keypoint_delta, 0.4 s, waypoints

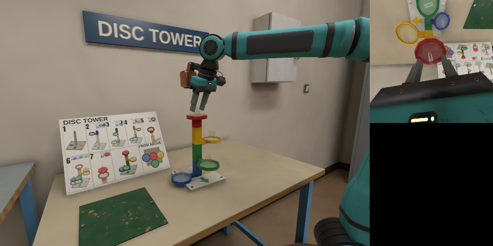R 49 68 701, -24 94 24, -71 0 -70, 46. Camera 369, 0 18 98, 100 2 0

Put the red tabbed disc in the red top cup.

R564454470545499546454499456
